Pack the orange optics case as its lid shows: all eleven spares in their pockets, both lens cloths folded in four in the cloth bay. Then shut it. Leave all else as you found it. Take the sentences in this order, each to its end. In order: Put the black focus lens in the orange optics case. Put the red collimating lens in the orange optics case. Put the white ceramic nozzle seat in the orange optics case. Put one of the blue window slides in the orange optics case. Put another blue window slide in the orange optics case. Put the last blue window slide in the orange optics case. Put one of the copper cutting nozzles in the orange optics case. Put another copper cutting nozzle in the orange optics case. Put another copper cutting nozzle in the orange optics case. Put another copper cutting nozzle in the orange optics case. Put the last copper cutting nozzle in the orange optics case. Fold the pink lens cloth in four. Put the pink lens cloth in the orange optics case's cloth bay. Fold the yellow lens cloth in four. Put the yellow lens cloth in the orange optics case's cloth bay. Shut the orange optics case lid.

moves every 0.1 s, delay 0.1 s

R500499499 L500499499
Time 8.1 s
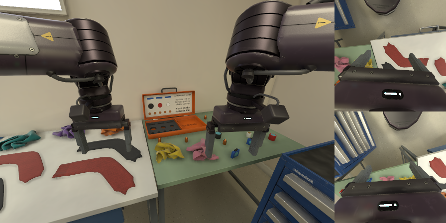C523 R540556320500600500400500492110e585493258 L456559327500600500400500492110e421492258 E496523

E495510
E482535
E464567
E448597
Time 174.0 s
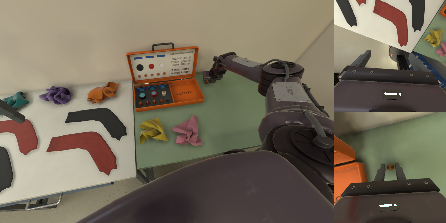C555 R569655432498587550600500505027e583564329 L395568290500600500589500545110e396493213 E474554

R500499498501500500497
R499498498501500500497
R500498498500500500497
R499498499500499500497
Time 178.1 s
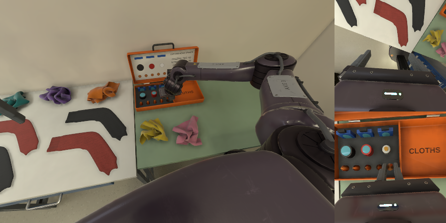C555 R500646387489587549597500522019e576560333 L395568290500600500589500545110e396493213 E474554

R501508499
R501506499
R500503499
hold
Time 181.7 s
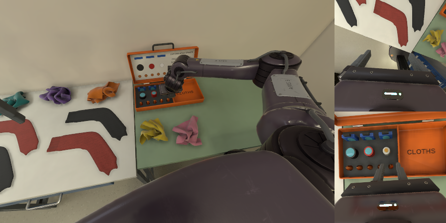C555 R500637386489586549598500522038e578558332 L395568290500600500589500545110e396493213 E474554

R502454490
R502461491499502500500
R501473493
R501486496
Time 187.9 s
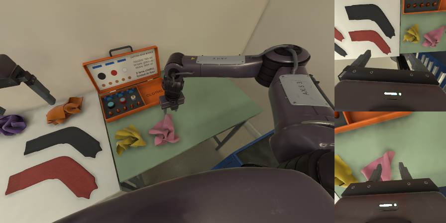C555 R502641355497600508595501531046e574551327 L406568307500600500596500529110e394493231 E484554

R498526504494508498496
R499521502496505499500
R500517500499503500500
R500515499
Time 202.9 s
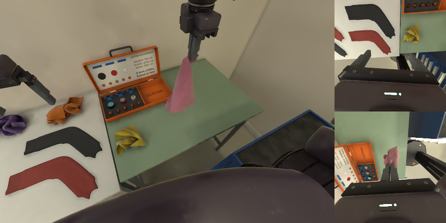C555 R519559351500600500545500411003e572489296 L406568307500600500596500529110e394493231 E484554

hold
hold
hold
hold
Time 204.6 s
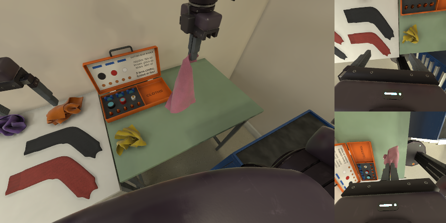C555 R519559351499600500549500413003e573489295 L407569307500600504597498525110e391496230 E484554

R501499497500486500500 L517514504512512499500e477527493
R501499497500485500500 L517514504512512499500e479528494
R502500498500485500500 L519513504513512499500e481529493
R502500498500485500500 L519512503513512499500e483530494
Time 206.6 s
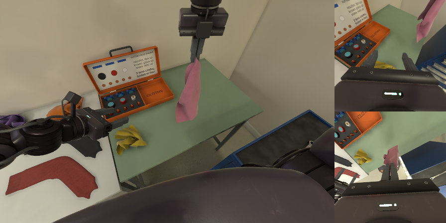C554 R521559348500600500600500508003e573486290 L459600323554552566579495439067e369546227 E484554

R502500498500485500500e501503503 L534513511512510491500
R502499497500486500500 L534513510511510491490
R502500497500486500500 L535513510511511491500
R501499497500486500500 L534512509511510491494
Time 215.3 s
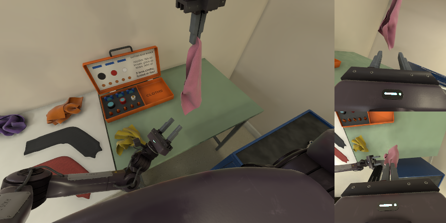C555 R518547351500600500590500544003e563482286 L509614323568459561553470421046e403601261 E484554

hold
hold
hold
hold
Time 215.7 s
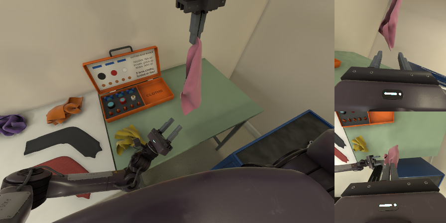C555 R518547351500600500590500544003e563482286 L509614323567459561553470421046e403601261 E484554

hold
hold
hold
hold
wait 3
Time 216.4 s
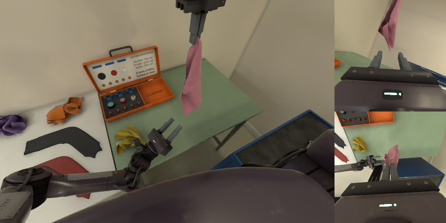C555 R518547351500600500590500544003e563482286 L509614323567459561553470421046e403601261 E484554

hold
hold
hold
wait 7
L503497502
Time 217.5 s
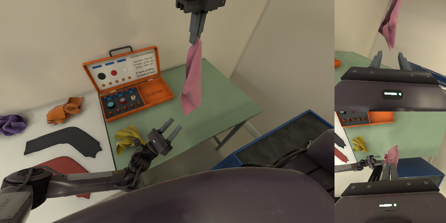C555 R518547351500600500590500544003e563482286 L509614323567459561553470421046e403601261 E484554

L507495506
L510494509
L513492511
L515491513
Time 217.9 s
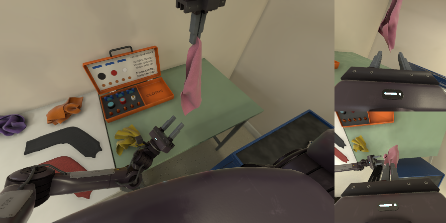C555 R518547351500600500590500544003e563482286 L512612326567459561553470421046e406601264 E484554

L515491513
L514491512
L513491511
L511493509e510498510
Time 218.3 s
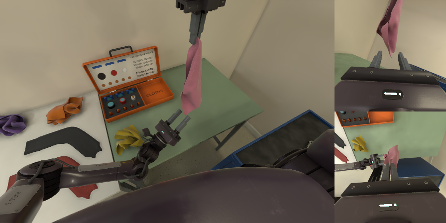C555 R518547351500600500590500544003e563482286 L518609332567458561553470421046e410601267 E484554

L508495507
L504497503
hold
hold
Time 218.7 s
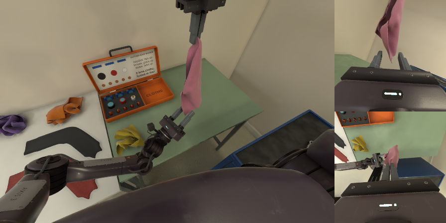C555 R518547351500600500590500544003e563482286 L522607335567459561553470421046e413601270 E484554

hold
hold
L499499499
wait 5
L499500498500500500460
L499500498500500500460
L499499499500500500460
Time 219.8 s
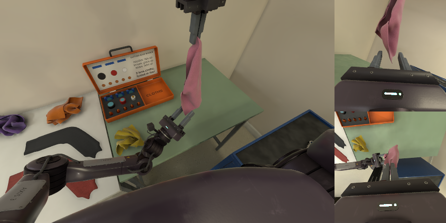C555 R518547351500600500590500544003e563482286 L521607335568459561553470421046e412601270 E484554

hold
L500499499
L500499499501500500468
hold
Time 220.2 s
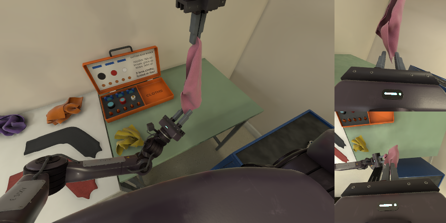C555 R518547351500600500590500544003e563482286 L521607335568459561553470421017e412601270 E484554

hold
hold
hold
hold
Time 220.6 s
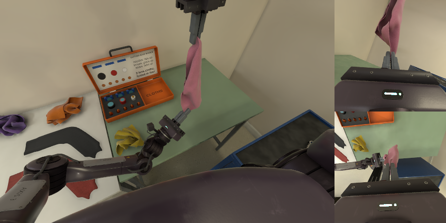C555 R518547351500600500590500544003e563482286 L521607335568458561554471421002e412601270 E484554

hold
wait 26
R504502501502498501500 L497497499499501503500
R509505504503497502500 L495494499497502507500
R514508507505496503500 L493490500496502512500
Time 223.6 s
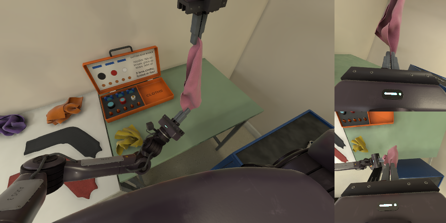C555 R520548352499600502589500546003e564482286 L520606335569461561554472421002e411600270 E484554

R518511510507494504500 L490487500496503515500
R519512510507494505500e536516506 L489486500495504517500
R519512510507494505500e536520508 L489486499495504517500
R519512510507494505500e534522508 L488487499495503517500
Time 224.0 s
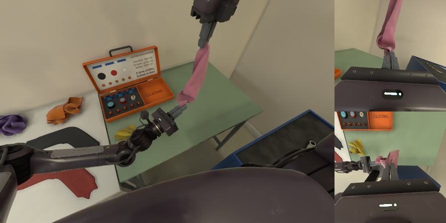C555 R527553357492599511585501553003e578487287 L516601336579483559556478420002e398585273 E484554

R518512509507494504500e532523507 L488487500495503517500
R516513508507494504500e531525506 L488486500496504517500
R513514507507494505500e529528505 L487486499495504517500
R511515506507494505500e528530504 L487486499495503516500
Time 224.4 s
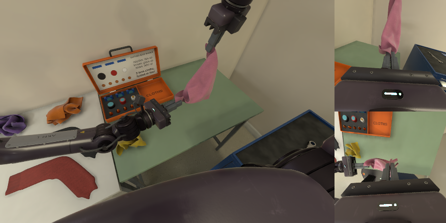C555 R535559361483597520579501561003e594497289 L511595336583508556556487418002e388566272 E484554

R509516504507493504500e526531504 L487487500495503516500
R506515502506493505500e523531503 L487487500495504517500
R503514501505494506500e521532502 L487486500495504517500
R502514500505494506500e519532501 L487486501495503517500
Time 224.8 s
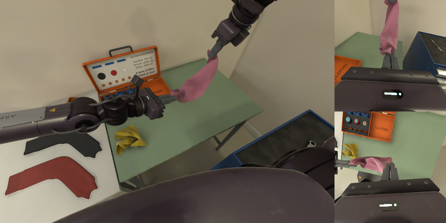C555 R539566364473593527573501569003e606511290 L505589336580533550554495416002e383548270 E484554

R501515499505494506500e517532499 L487486501495503517500
R499515498505494507500e515532498 L488486501494503517500
R497516498505493507500e513531497 L488486501492502516500
R496516497505493507500e511529495 L488486501492502516500
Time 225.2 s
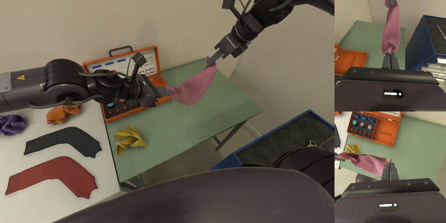C555 R539573364462587531566502575003e614526289 L500583337571556543551500414002e386532270 E484554

R495517496505493507500e510528493 L488487501492502516500
R495517495505493506500e509528493 L489486501491502516500
R495517495505494506500e508525491 L489485502491501516500
R495518495504494507500 L488485502492501516500
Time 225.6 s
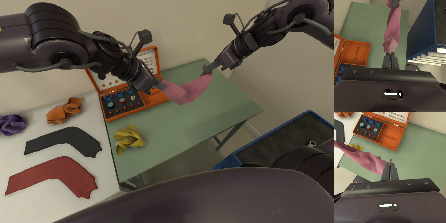C555 R537581363450581532557503582003e619539286 L495578338556576532549501413002e393518271 E484554

R495517495505493507500 L488484502492502515500
R495517495505493507500 L488484502492502515500
R495517495505494506500 L488485502492502516500
R495517495505494506500 L489484502492502516500
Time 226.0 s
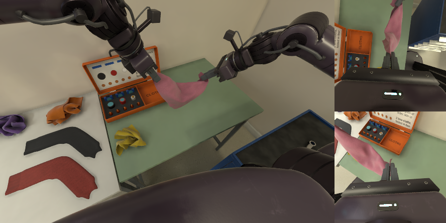C555 R535589361439573532549502587003e622549280 L490571340537591520546501411002e406506273 E484554

R496516495505493507500 L489484502492502515500
R497514496504494506500 L491487501494501512500
R497509497503497504500 L493490500496501509500
R497504497 L495494499
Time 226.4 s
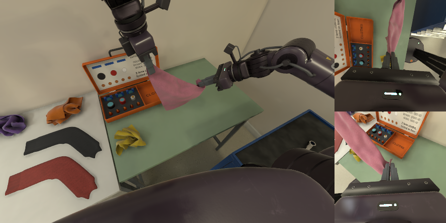C555 R533596360430565531541500591003e623554275 L486565341518598509545500410002e422496274 E484554

R498500498500499500500 L497498499499500501500
hold
hold
hold
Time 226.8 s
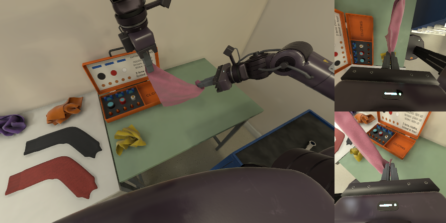C555 R533597360430564531540500592003e624554275 L485564341516599507544499410002e427495274 E484554

L500499498
hold
hold
hold
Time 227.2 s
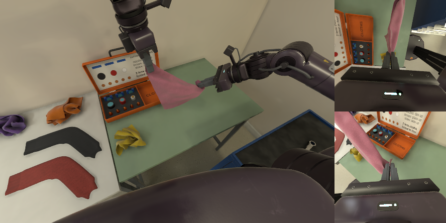C555 R533597360430564531540500592003e623554275 L485564341516599507544500410002e427495274 E484554

R499499498500500500540
R500499498500500500540
R500499499500500500540
R499499499501500500540
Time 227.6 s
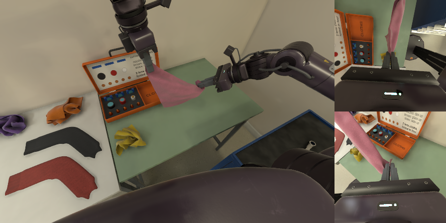C555 R533597360430564531540500592008e623555275 L485564341516598507544500410002e427495273 E484554

R499499498501500500530
hold
hold
hold
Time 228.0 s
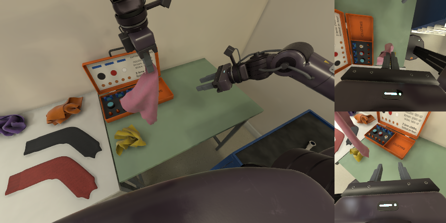C555 R533597360430564531540500592045e624555274 L485564341516599507544500410002e427495274 E484554

hold
hold
hold
hold
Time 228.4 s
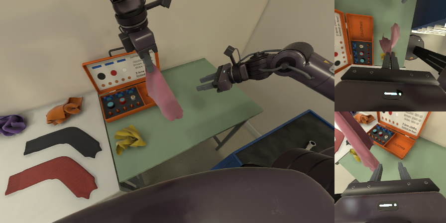C555 R533597360430564531540500592045e623555274 L485564341516599507544500410002e427495273 E484554

R498499498
hold
hold
hold
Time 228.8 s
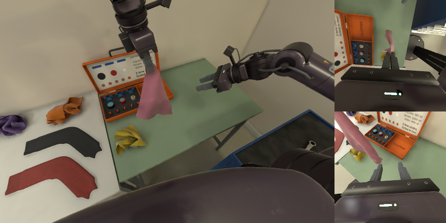C555 R533597360430564531540500592045e623555275 L485564341516599507544500410002e427495274 E484554

R504499500500497502500
R509499501501495504500
R511499501502495505500
R510499501502495505500
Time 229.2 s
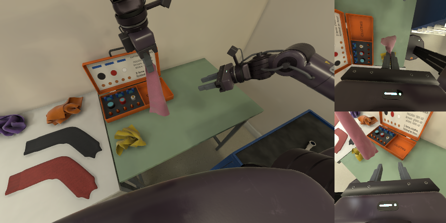C555 R536597360426561528536500593045e624555274 L485564341516598507544500410002e427495273 E484554

R506499500502497503500
R501499499501499501500
hold
R499499498
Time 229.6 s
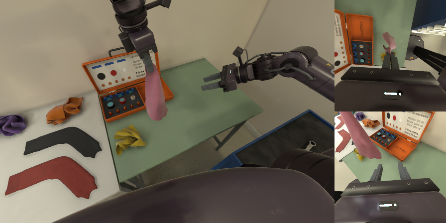C555 R538597361422557526532500595045e624556272 L485564341516599507544500410002e427495273 E484554

hold
hold
hold
hold
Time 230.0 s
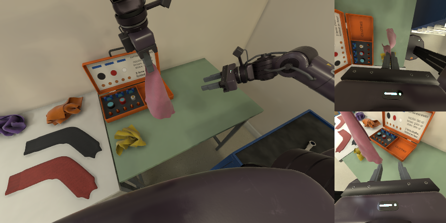C555 R538597361422557526532500595045e624556272 L485564341516599507544500410002e427495273 E484554

hold
hold
hold
hold
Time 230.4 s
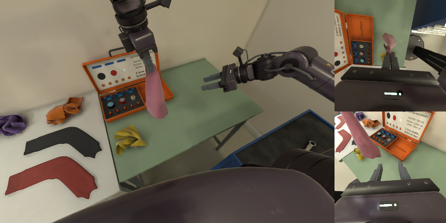C555 R538597361422557526532500595045e624556272 L485564341516599507544500410002e427495273 E484554

hold
hold
hold
hold
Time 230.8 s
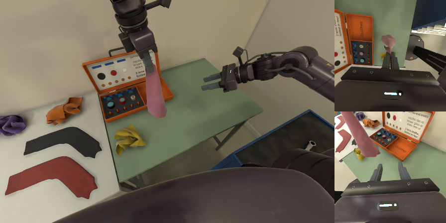C555 R538597361422557526532500595045e624556272 L485564341516599507544500410002e427495273 E484554

hold
hold
hold
hold
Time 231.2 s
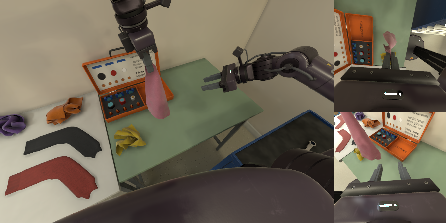C555 R538597361422557526532500595045e624556272 L485564341516599507544500410002e427495273 E484554

hold
hold
hold
hold
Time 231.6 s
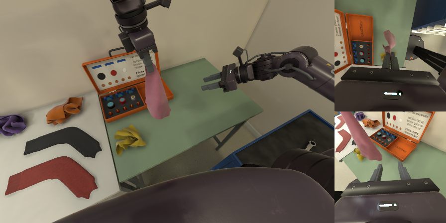C555 R538597361422557526532500595045e624556272 L485564341516599507544500410002e427495273 E484554

hold
hold
hold
hold
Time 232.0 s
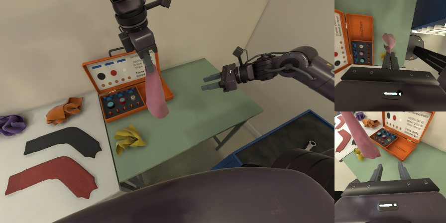C555 R538597361422557526532500595045e624556272 L485564341516599507544500410002e427495273 E484554

hold
hold
hold
hold
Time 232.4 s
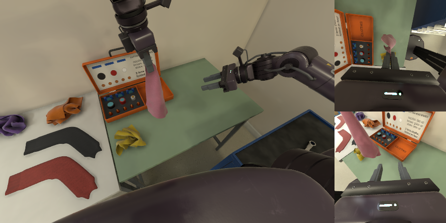C555 R538597361422557526532500595045e624556272 L485564341516599507544500410002e427495273 E484554

hold
hold
hold
hold
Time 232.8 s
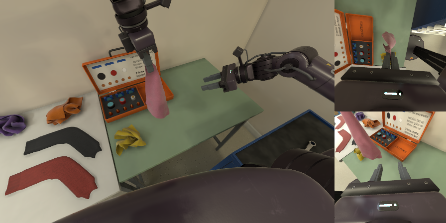C555 R538597361422557526532500595045e624556272 L485564341516599507544500410002e427495273 E484554

hold
hold
hold
hold
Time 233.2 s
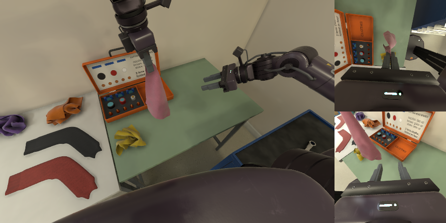C555 R538597361422557526532500595045e624556272 L485564341516599507544500410002e427495273 E484554

hold
hold
hold
hold
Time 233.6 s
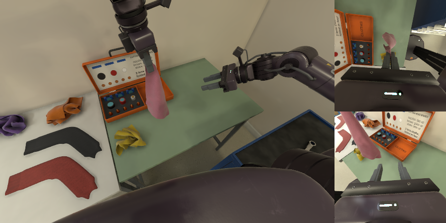C555 R538597361422557526532500595045e624556272 L485564341516599507544500410002e427495273 E484554

hold
hold
hold
hold
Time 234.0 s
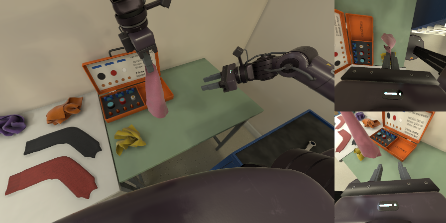C555 R538597361422557526532500595045e624556272 L485564341516599507544500410002e427495273 E484554

hold
hold
hold
hold
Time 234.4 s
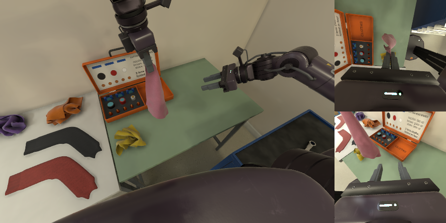C555 R538597361422557526532500595045e624556272 L485564341516599507544500410002e427495273 E484554

hold
hold
hold
hold
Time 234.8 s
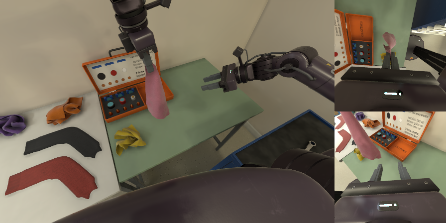C555 R538597361422557526532500595045e624556272 L485564341516599507544500410002e427495273 E484554

hold
hold
hold
hold
R499500498 L499499498500497500500
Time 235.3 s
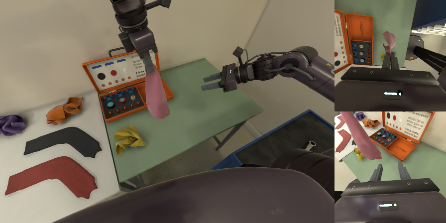C555 R538597361422557526532500595045e624556272 L485564341516599507544500410002e427495273 E484554

R499501496500500501500 L499500498499492499500
R498501494501500502500e502496497 L500500499498488498500
R497502494501500502500e501497496 L500500499497485498500
R497503493e500500496 L500500499497483498500
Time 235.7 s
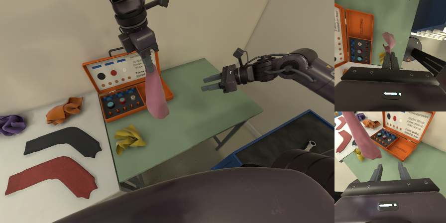C555 R538597360421556527532500595045e624556271 L485564341516598507554497416002e426496274 E484554

R498502494501500502500e501500497 L500500499497483497500
R498502493501500502500e501500496 L499500499497483497500
R498503493501500502500e501502497 L499500499497483498500
R498503493501500502500 L500500499497483498500
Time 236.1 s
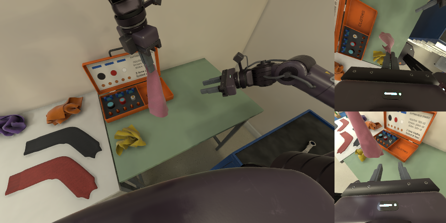C555 R537599357420553527532500595045e625557268 L485564342518598507576490435002e424498276 E484554

R498503493501500502497 L500500499497483497500e500501501
R498502493501500502500 L499500499497483497500
R498502493501500502500 L499500499497483498500e500500501
R497503493500500502500 L500500499497484498500e502499500
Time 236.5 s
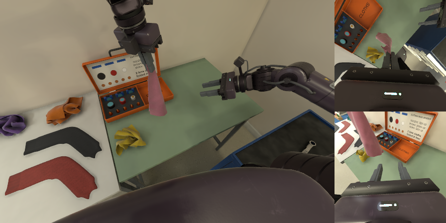C555 R536600355418551528532500595045e625558265 L486564342520598507588485455002e423499276 E484554

R497503494500500502500 L500500499497484497500
R498502494501500502500 L500500499497483497500
R498502493501500502500 L500500500497483498500
R498503493501500502500 L499499500497483498500
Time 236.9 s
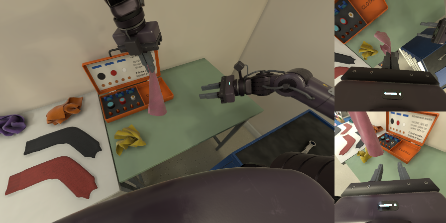C555 R535602353417548528532500595042e625559263 L486565342522597507596480479002e422500277 E484554

R498503493501500502500 L500499499497483497500e499502501
R498502493501500502500 L499500499497483497500
R498502493501500502500 L499500499497483498500
R498502494501500502500e500497499 L500500500496483498500e502500502
